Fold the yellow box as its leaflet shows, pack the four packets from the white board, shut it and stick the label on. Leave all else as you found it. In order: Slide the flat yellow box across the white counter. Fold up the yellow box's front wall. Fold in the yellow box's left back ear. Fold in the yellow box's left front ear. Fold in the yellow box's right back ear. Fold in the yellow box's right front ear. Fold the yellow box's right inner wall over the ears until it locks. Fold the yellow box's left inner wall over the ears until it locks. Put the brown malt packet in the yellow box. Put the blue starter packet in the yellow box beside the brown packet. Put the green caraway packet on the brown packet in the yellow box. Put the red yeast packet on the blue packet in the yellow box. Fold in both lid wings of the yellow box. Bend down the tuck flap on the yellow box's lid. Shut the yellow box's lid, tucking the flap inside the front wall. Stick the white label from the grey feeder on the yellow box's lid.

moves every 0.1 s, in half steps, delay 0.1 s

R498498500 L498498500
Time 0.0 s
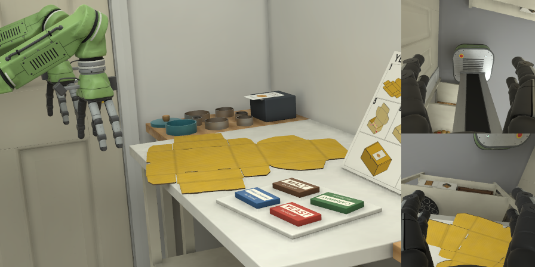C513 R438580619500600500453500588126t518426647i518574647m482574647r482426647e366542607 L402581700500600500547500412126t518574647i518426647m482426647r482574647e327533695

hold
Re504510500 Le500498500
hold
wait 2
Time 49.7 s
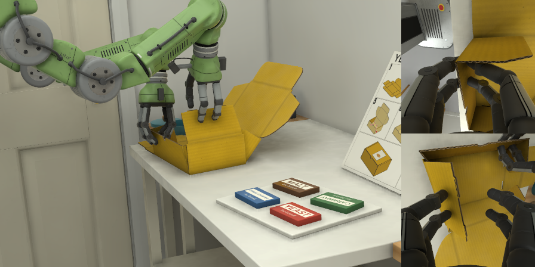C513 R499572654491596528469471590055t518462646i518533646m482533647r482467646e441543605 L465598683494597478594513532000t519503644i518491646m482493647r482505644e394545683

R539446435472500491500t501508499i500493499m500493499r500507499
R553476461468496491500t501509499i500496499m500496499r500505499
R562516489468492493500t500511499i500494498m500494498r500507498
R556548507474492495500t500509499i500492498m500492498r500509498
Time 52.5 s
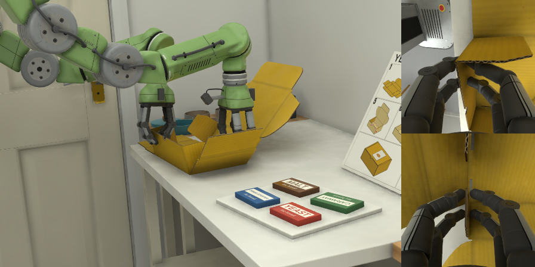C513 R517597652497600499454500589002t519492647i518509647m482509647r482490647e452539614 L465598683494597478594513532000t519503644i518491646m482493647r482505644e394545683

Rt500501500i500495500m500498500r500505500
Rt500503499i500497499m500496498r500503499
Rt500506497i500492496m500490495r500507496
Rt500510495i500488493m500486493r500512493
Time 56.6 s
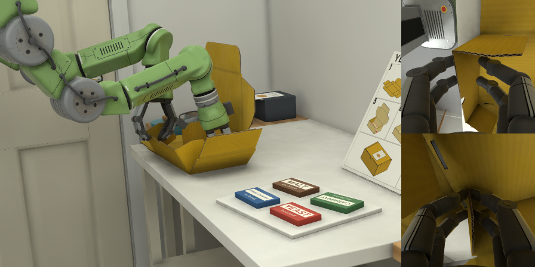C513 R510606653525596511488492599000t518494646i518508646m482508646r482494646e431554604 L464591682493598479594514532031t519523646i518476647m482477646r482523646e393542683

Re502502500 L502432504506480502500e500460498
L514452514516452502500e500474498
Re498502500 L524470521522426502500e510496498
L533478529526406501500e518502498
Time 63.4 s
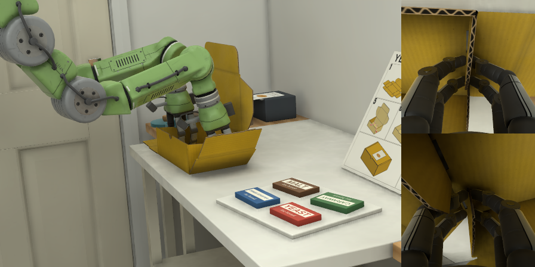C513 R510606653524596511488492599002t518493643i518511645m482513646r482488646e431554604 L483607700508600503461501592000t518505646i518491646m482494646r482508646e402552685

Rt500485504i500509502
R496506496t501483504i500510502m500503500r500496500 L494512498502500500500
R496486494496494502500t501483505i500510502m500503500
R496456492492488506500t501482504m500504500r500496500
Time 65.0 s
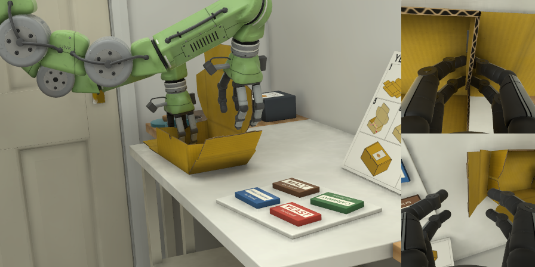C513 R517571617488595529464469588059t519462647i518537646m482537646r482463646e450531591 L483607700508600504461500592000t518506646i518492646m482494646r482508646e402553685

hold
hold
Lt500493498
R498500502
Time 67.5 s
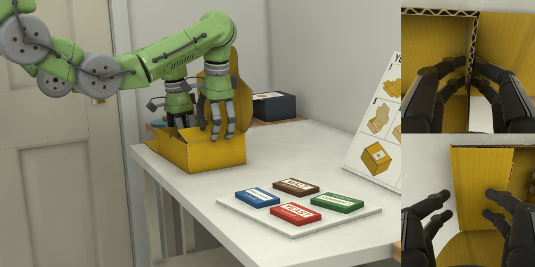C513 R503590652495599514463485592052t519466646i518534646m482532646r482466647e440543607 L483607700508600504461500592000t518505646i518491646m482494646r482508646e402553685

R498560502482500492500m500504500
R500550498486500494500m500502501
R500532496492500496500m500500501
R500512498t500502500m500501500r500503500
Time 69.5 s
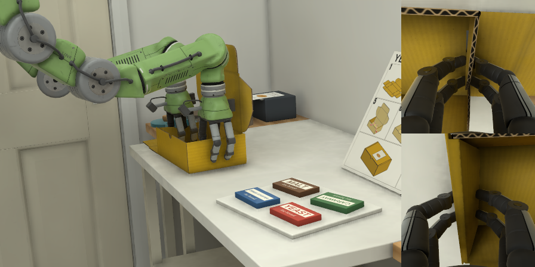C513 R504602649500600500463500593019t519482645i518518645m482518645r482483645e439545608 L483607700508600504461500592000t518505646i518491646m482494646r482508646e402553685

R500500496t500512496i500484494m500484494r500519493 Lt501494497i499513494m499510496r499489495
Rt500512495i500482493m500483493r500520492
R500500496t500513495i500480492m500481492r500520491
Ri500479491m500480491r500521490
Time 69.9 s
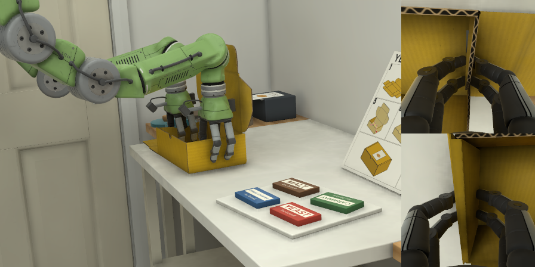C513 R504602649500600501463499593018t519484645i518518645m482518645r482484645e439545608 L483607700508600503461500592000t519505646i518491646m482494646r482508646e402553685

Rt500513494i500478491m500479491r500522490 Li499513494m499510496r499490496
R500498498t500513494m500480492r500522490
Rt500513494r500521490
Rt500515494i500482492m500482492r500523488
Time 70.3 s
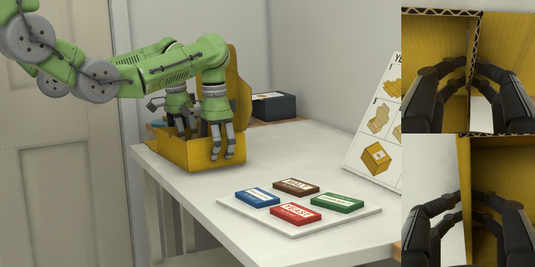C513 R505602648500600500463500593004t518489643i518509642m482510642r482490643e439545608 L483607700508600504461500592000t519506646i518492646m482494646r482508646e402553685

Ri500481491m500481491r500524487 Li499513495m499510496r499489496
Rt500516493i500479490m500480490r500525487
Rt500514494i500481491m500481492r500523489
R498504502t500509496i500487495m500488495r500517493
R498510502t500506497i500491497m500492497r500512495
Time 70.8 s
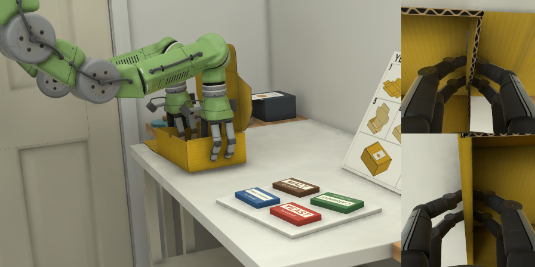C513 R505602648500600500463500593004t518490644i518509643m482510643r482490644e439545608 L483607700508600504461500592000t519506646i518492646m482494646r482508646e402553685

R498512502t500504498i500495498m500495498r500509496
R498512502t500503499i500497499m500497499r500507497
Rt500502500i500498500m500499500r500506498
Rt500501500i500499500m500499500r500504499 Li499513494m499510496r499489495
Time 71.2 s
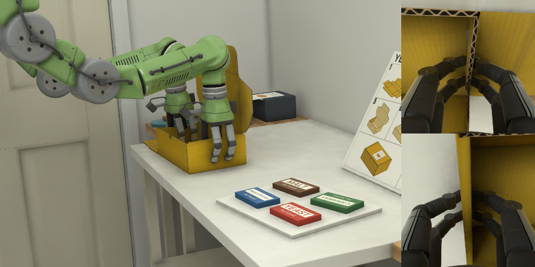C513 R505604648500600500463500593005t519489644i518510644m482511644r482490644e439545608 L483607700508600504461500592000t519506646i518492646m482493646r482508646e402553685

Rt500501500i500499500m500500501r500503499
Ri500500499r500502500
Rt500501500i500501500m500501500 Lt500495499i499510496m499508497r499492497
Rt500501500i500499500m500500499r500501500 Lt500498500i500503499m500503499r500497499
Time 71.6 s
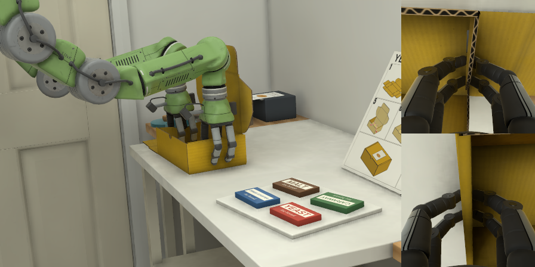C513 R505604648500600500463500593007t519488644i518511644m482512645r482489644e439545608 L483607700508600504461500592000t519506646i518492646m482493646r482508646e402553685

Rt500499500i500500501r500500499 Lt500501500i500499500m500499500r500501500
Ri500501500m500501500r500499500 L494512500t500502500i500499500m500499500r500501500
Rt500499500 Lt500503500i500498500m500498500r500502500
Lt500504501m500498500r500502500
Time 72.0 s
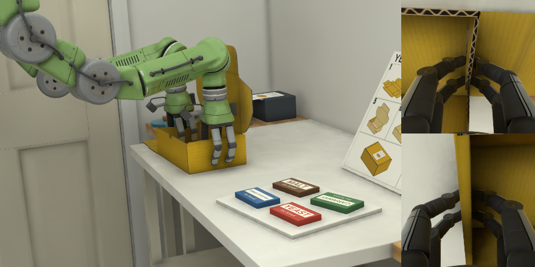C513 R505605648500600500463500593009t519487645i518512644m482513644r482487644e439546608 L483607700508600504461500592000t519506645i518491646m482492647r482509647e402553685

Lt500508501i500493501m500494500r500506500
Lt500514501i500487501m500491500r500508500
Rr500501499 Lt500516502i500485502m500492500
R498500500t500500499 Lt500516502i500485502
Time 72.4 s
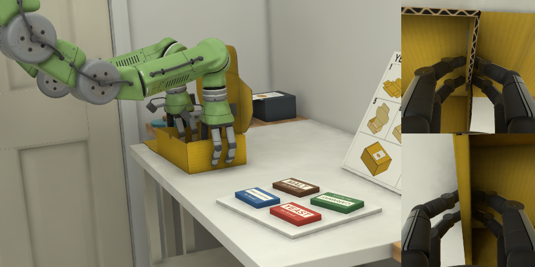C513 R505605648500600500463500593010t519487645i518513644m482513644r482487644e439546608 L483607700508600503461500592009t519512644i518487644m482485646r482516647e402553685

R498494500t500498499i500502500m500502500r500499499 Lt500513503i500487503
R496460500t500491500i500509501m500508501r500491501 Lt500506502i500494502
R496422500t500494502i500506502m500505502r500492502 Lt500500501i500501500m500505498r500495498
R494404498t500494502i500507502m500507502r500492502 Lt500491498i500514496m500517493r500483493
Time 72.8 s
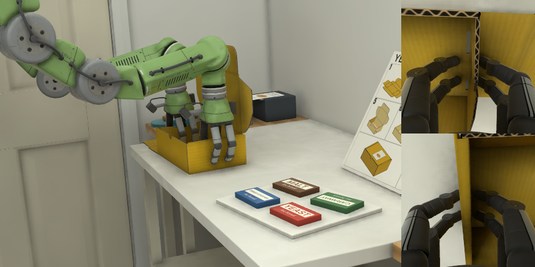C513 R505602648500600500463500593016t519483644i518515644m482515644r482485644e439545608 L483607700508600503461500592023t519520645i518480645m482482646r482518647e402553685

R490408498500494500500i500505501m500505501 Lt500482493i500527489m500528486r500472486
R476434499498472498500t500498501r500497501 Lt500479491i500528486m500526485r500473485
R462462499498444494500t500498501 Lt500490496i500513494m500516492r500483492
R448482501500416490500m500501500e450498481 Lt500498500i500502500m500509497r500491497e500502500
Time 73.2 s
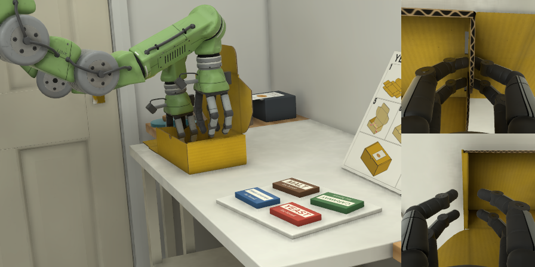C513 R501584648502600500451501587030t519477646i518523646m482523646r482477646e436541607 L482608700508600504461500592000t519509642i518496640m482494641r482507642e402553685

R440488503500400490500t500501500 Lt500502501i500497502m500504500r500495499
R440494505498398490500t500504499i500495499m500495499r500505499 Lt500504502i500494503m500501501r500499500
R446498511496402490500t500501500i500499500m500499500r500501500 Lt500505502i500493503m500499501r500501501
R448502515492400488500 Lt500506503i500493503m500497502r500503502
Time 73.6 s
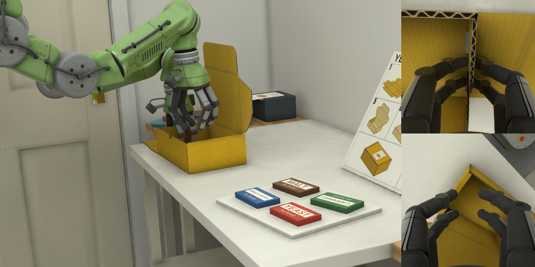C513 R490581649509600504407507535027t519479646i518521646m482521646r482478646e424541602 L483607700508600504461500592004t519511643i518491643m482492643r482508643e402553685

R450504517492400488500t500502501i500499501m500499501r500501501 Lt500507503i500493502m500496502r500504502
R460506513494416490500t500505500i500497500m500497500r500504500 Lt500505503i500496503m500498502r500501502
R472512509494442492500i500496500m500496500r500505500 Li500496502m500494501r500505501
R486536506496470496500t500503499i500496499m500496499r500504499 Lt500505503i500496503r500505501
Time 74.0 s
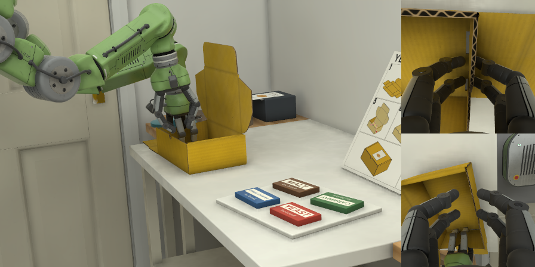C513 R481582652514599506405515471022t519482647i518520646m482520646r482480647e417542599 L483607700508600503461500592008t519512644i518488644m482489645r482511646e402553685

R498560502t500510496i500486495m500486495r500514495 Li500495502
R502568502t500501500i500499500m500499500r500501500 Lm500497500r500503500
R502562500t500505499i500493498m500493498r500508498 Lt500506502m500498501
R500538500502500500500t500512496i500485494m500485494r500516493 Li500494502
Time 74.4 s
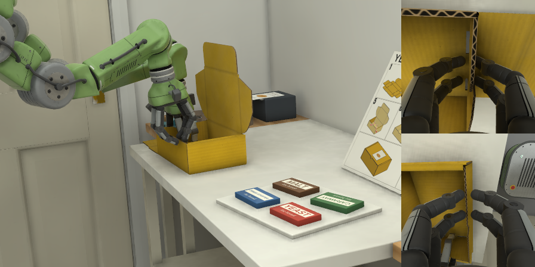C513 R480594653514599505408515463010t519487645i518513644m482512644r482488645e416546598 L483607700508600503461500592008t519512644i518488644m482484646r482516646e402553685

Rt500522489i500471484m500471484r500530483
R498500500t500519490i500474485m500474485r500527484
Ri500476486 Lr500501500
hold
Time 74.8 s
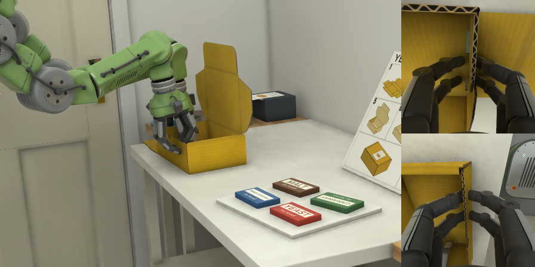C513 R481598653514599506408516463000t519493644i518506642m482506642r482493643e415547597 L483607700508600503461500592009t519513644i518488644m482483647r482517646e402553685

hold
hold
R498508500 L496470500496500508500t500506502i500494502m500499500r500501500
R498516500 L496430502494502516500t500507502i500493502m500498500
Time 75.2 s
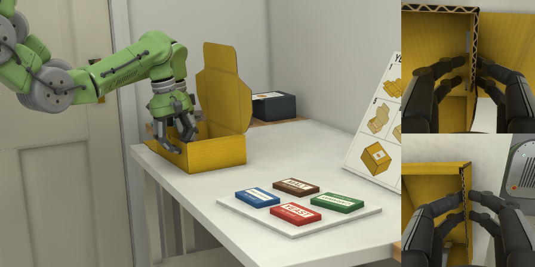C513 R481598653514599506408516463000t519493644i518506642m482506642r482493643e415547597 L482607700507600503461500592011t519514645i518487645m482483647r482518646e402553685

R498512494502502502500 L498402504494502512500t500509501i500490501m500492500r500507501
R498508486506502504500 L490402508t500504501i500496501m500496500r500504501
R500502480506504504500 L473420537490500498500t500507500i500492500m500493500r500508500
R499498476508504504500 L458446569480502494500t500510500i500489500m500490500r500511500
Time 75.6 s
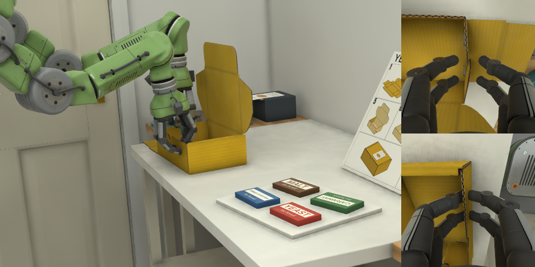C513 R481598651514599509408516465000t518493644i518506642m482507643r482494643e414547596 L480587703501600498462503593031t519524647i518477647m482477647r482523647e407547688

R497492476510504504500 L454486591466506495500t500514500i500485500m500486500r500515500
R497490476510504504500 L460522601456510497500m500489500r500511500
R500490480508504504500 L468550593460508499500
R502490484506504502500 L476562575470502501500
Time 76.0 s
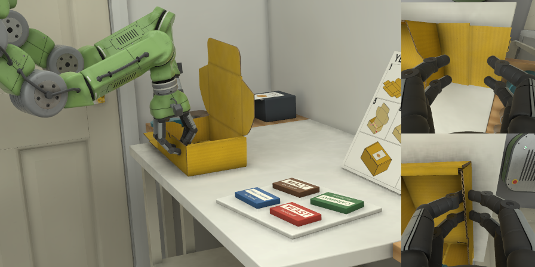C513 R481596647511598515406515469000t519493644i518506642m482507643r482494643e412548593 L472589722503595470467529590058t519537647i518463647m482464647r482537647e406545701

R500492490 L485566540484498502500
L496562508494498502500
R498498496502500500500 L507542468
L519516444
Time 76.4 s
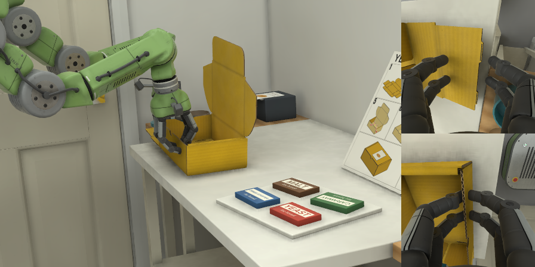C513 R481595646511598516406516470000t519493644i518506642m482507643r482494643e412548592 L471602725502592462466536587059t519537647i518462647m482463647r482537647e407547704

R498504498498500498500 L529472447508500496500
R496510502492500498500 L535434463510500494500
R496514508490500496500 L531412459508500498500
R496514510490500496500r500527482 L525406447506500500500t500496500
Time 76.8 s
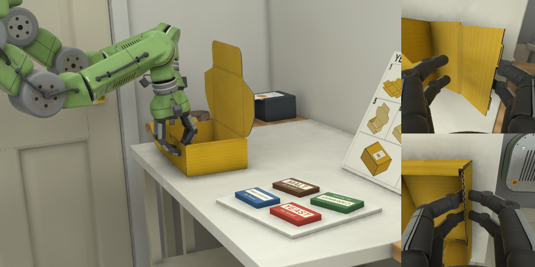C513 R481597646513599511406515469000t519494644i518506642m482506643r482493644e412548593 L478591716504595468467532589062t519541647i518462647m482463647r482537647e408545700

R496514508492500496500 L522414431504500502500t500496500
R494516506492498496500 L526424419504500502500t499496500
L530440409
L534458405500500498500
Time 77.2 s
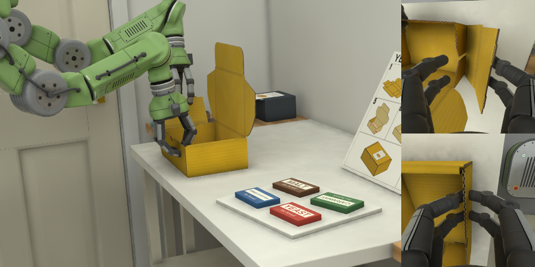C513 R481598647516599505407517468000t519493644i518506642m482505642r482493643e413548594 L483576700503596471467528590059t518537647i518462647m482463647r482537647e412540694

L536478411500500492500
L534498417500500486500
L530518427498500488500
L527528441496500494500t501499499
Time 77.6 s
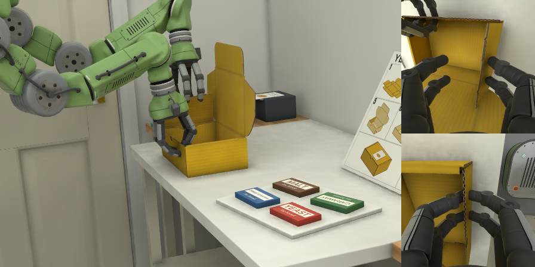C513 R481598647516599506407517468000t519494644i518506642m482506642r482493643e413548594 L490574683510595471469530590058t518537647i518462647m482463647r482537647e414544688

L517520466496500498500
L504504492
L487476528500500500500t500499500
R494514502498500502500 L473454561504500502500t500500501r500498500
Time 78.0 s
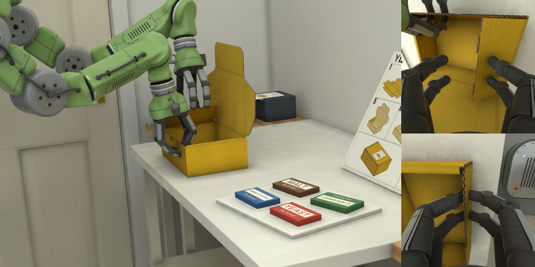C513 R481598647516599506407517468000t519494644i518506642m482506642r482493643e413548594 L491575680510595470469531590058t519536646i518462647m482463647r482539647e415545687

L462454591506500502500t500501500
L457468611
R496514500 L453484623
L453496629
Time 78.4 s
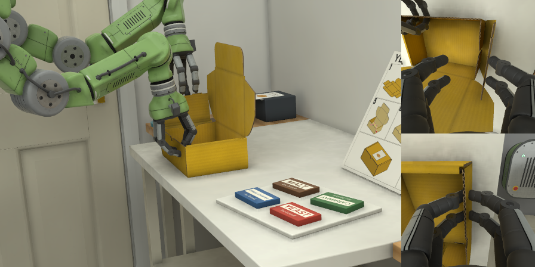C513 R481598647516599505406517469000t519494644i518506642m482506642r482493643e413548595 L483568702509596473469529591059t519537646i518462647m482463647r482538647e411537694

L453514629498500500500t500500501
L459526619496500500500
L474520575
hold
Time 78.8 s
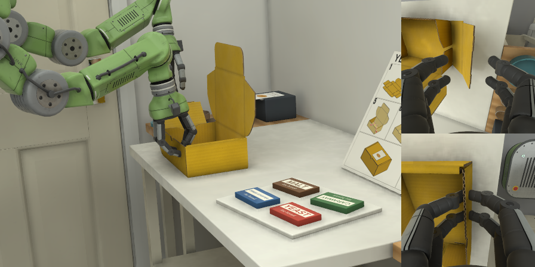C513 R481598647516599505406516469000t519494644i518506642m482506642r482493643e413548595 L475572724510595470469532590059t519537647i518462647m482463647r482538647e408535703

Rr500526485
L500498498
L500506506t500497500i500503500m500503500r500497500
L499540540498502498500t500496499i500506499m500506499r500494499e500508518
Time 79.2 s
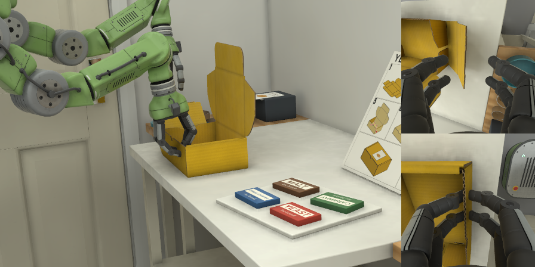C513 R481598647516599505406517469000t519494644i518506642m482506642r482493643e413548595 L475572725509595471469531590058t519537647i518463647m482463647r482537647e408535704

L498576568496504496500t500488498i500517497m500517497r500483497
L503590548494504496500t500497500i500503500m500503500r500497500
L508578504496502496500t500503501i500496501m500496501r500504501
L517532456t500506501
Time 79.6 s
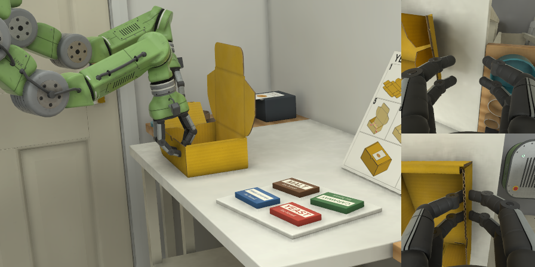C513 R481598647516599505406516469000t519494644i518506642m482506642r482493643e413548595 L476588733510594466472535589046t519531647i518470646m482470646r482530646e409540708

L524480421500500498500
L528454403m500497500
L530454399
L532468397m500499500
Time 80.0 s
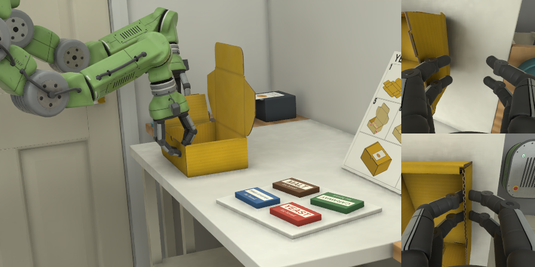C513 R481598647516599505406517469000t519493644i518506642m482506642r482493643e413548595 L481582715511594467472535590053t519535647i518466647m482466647r482534647e409541700

L532488397502500502500
L530510403508500504500
L526528415516500506500
L521546436526500507500
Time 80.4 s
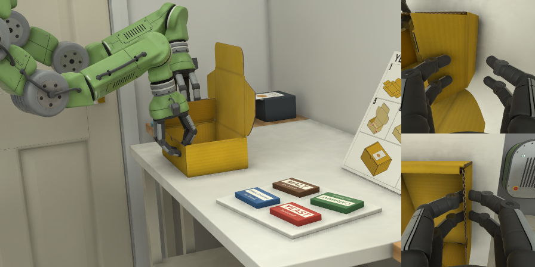C513 R481598647516599505406517469000t519493644i518506642m482506642r482493643e413548595 L488583696509596473471528592051t519535647i518467646m482467646r482534647e411543691

L513558456532500509500
L507564476530500509500m500497501
L502564490524500507500i500497501
L500556498520500506500m500499500
